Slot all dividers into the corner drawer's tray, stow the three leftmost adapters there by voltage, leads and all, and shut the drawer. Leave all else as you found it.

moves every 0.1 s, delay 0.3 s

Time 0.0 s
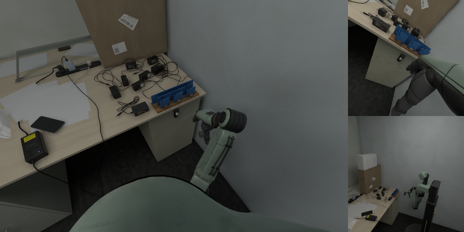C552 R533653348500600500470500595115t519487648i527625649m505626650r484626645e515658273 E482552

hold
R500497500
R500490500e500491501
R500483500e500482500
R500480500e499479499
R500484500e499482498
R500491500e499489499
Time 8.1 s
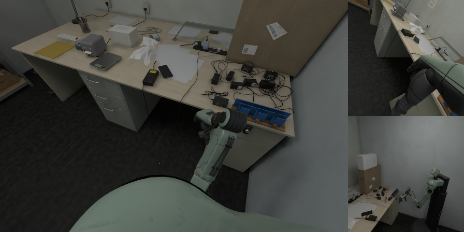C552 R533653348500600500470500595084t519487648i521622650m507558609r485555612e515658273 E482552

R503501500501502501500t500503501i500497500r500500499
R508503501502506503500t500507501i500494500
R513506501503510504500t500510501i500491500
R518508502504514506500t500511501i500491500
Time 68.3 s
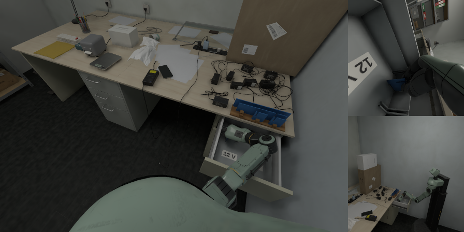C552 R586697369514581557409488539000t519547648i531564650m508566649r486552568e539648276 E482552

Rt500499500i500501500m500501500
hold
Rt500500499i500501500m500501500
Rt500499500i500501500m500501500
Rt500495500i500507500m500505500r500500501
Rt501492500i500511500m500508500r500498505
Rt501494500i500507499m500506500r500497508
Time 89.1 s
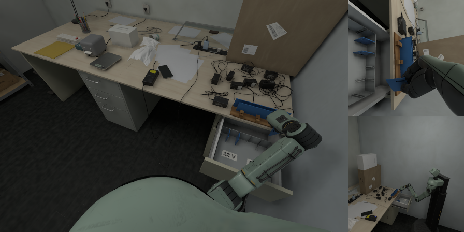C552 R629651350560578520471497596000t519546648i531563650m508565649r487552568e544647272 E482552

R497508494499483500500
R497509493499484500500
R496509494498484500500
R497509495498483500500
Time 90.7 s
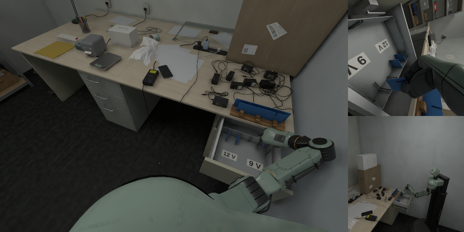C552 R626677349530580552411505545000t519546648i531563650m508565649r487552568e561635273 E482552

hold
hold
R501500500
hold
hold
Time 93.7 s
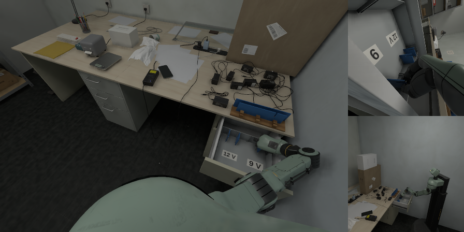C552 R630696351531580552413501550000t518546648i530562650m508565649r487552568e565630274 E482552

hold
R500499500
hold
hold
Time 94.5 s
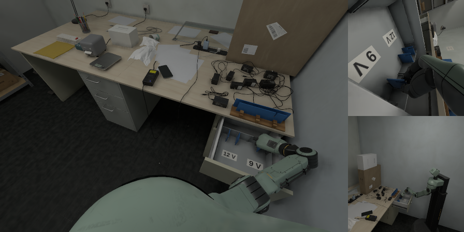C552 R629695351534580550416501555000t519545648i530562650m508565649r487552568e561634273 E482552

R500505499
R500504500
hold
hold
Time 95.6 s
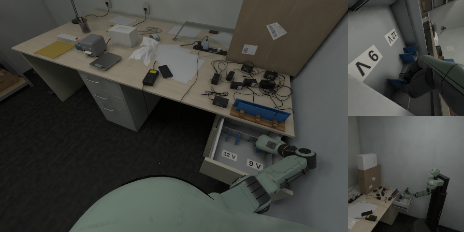C552 R629697351533580550416501555000t519545648i530562650m508565649r487552568e561634273 E482552

Rt500500499i500501500m500501500
Rt500499500i500502500m500502500
R500500500t501495500i500505500m500505500r500500501
Rt501493500i500509500m500507500r500498505
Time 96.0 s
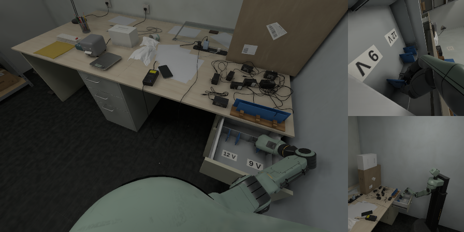C552 R629697351534580550416501555003t519543649i531564650m508566649r487552568e561634273 E482552

Rt501496500r500499506
Rt500499500r500499506
Rr500499506
Rr500498505
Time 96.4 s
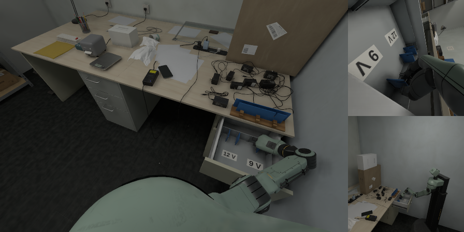C552 R630697351534580550416501555014t519538648i531570650m508572649r487551571e561634273 E482552

R500496500r500498504
R499488499
R498478497
R497470494r500500501
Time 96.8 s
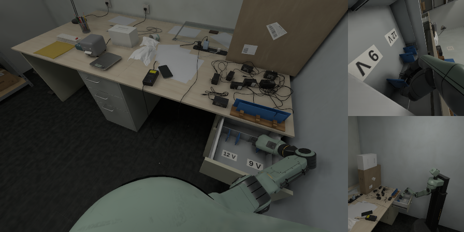C552 R630697351534580550416501555016t519538648i531573650m508574650r487549577e561634273 E482552

R496464491
R494461489501502501500
R494465491501506501500
R494472496502510501500
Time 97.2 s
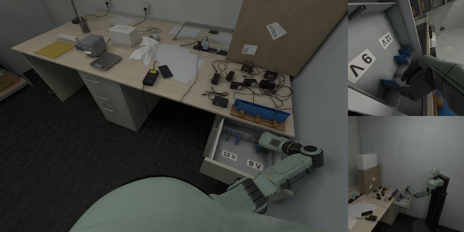C552 R629686349534580549416501555016t519538648i531573650m508574650r487548580e559636272 E482552

R495478500503513502500
R496481503503515502500
R496483506503516501500
R495484507503517501500
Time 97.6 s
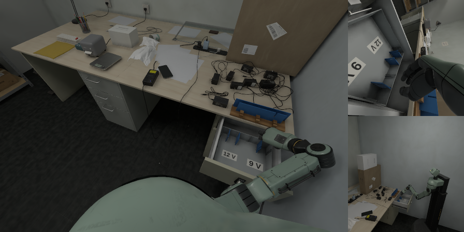C552 R626671346539579547423499564016t519538648i531573650m508574650r487548580e555641269 E482552

R495484507504517501500
R496485507504517501500
R496486508504517502500
R496485508504518501500
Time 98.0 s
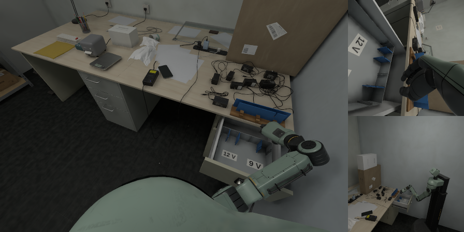C552 R625665347547579540439495579016t519538648i531573650m508574650r487548580e547647267 E482552

R497485508503518501500
R496485508503517501500
R496485508504517501500
R497485508504517501500
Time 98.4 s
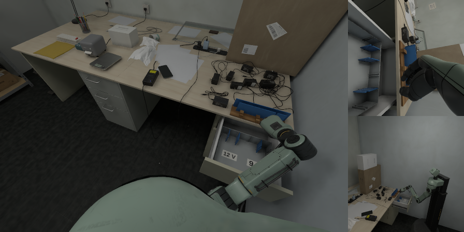C552 R624658350555578531463489592016t519538648i531573650m508574650r487548580e540651268 E482552

R497485509503517501500
R497486510503517501500
R498487512503516500500
R500488514503515500500
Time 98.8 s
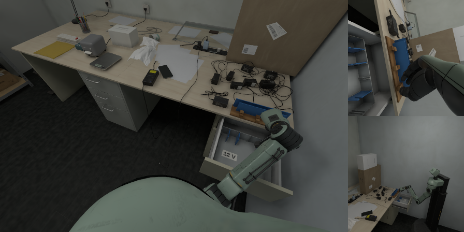C552 R622650354560578518493483598016t519538648i531573650m508574650r487548580e535652270 E482552

R502489519502513501500
R506492527501509500500
R508497532501506500500
R509500533
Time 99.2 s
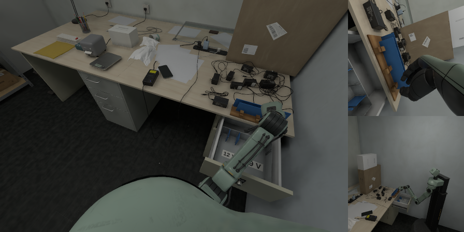C552 R622645359561579507517478596016t519538648i531573650m508574650r487548580e533652276 E482552

R509501527
R506501519
R504501511
hold
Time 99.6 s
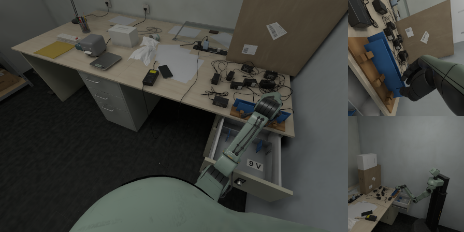C552 R626643373561579502525478594016t519538648i531573650m508574650r487548580e536646286 E482552

R500501501
R500500500
hold
hold
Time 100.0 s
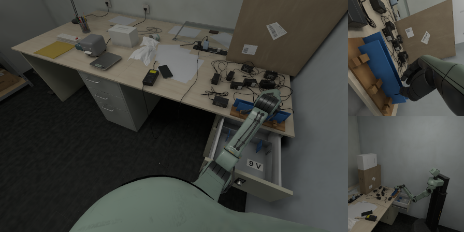C552 R628644377561579503525478594016t519538648i531573650m508574650r487548580e538643289 E482552

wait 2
R502510501
R504520503
R504521502
R502516501t500501500i500498500m500499500
R500509500t500504500i500495500m500495500
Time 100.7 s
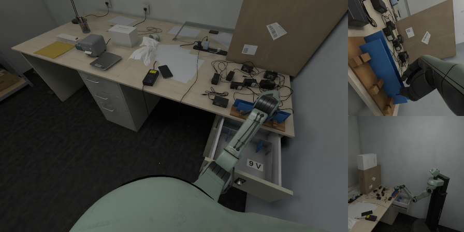C552 R628647377561579503525478594016t519538648i531573650m508574650r487548580e537643289 E482552

R500503501i500495500
Rt500504500i500494500m500495500
Rt500504500i500494500m500495500
Rt500504500i500495500m500495500
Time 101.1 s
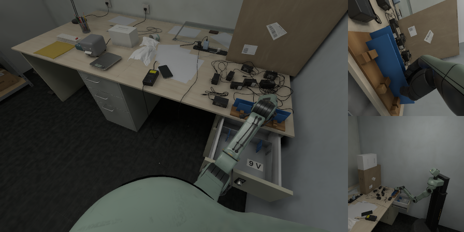C552 R629653378562579503524477594011t519540649i531570650m508571650r487548580e536645288 E482552

Rt500504500i500496500m500495500
Rt500501500i500498499m500500499
Rt501508497i499495498m500498498r500500498
R500501500t502516494i498492496m499495496r500500496
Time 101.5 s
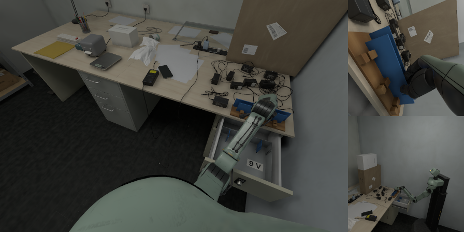C552 R629652378562579503524477594003t520544649i531565651m508566650r487548580e537645288 E482552

R500499501496503501500t502520492i497489496m499492496
R501496502493505503500r500500496
R501490503492506504500r500500497
R500484503492506503500r500500497
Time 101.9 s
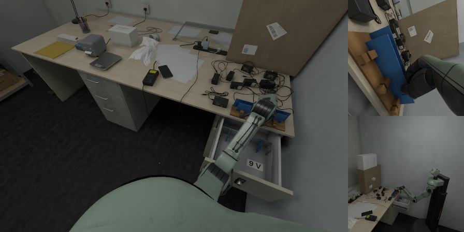C552 R629653378561579502525478594000t520546648i531564650m508565649r487548577e536645288 E482552

R500478501m500493497r500501497
R499475498
R495482489499499501500t502512496i499493497m500496499r500501497
R491491480499498501500t502514495i498492496m500495498r500501497
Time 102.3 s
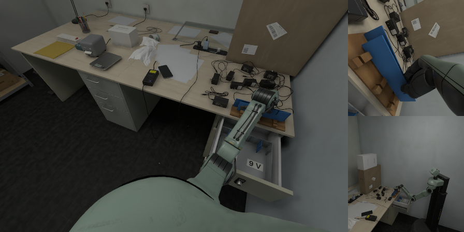C552 R629648378557581488534490594000t519546648i530563650m508564648r487549573e539638295 E482552

R490497477500493501500t502517494i498491496m499494497r500501497
R490499477500488502500t502519493i498490496m499493497r500501498
R491500480500485502500r500501498
R493501483500484502500
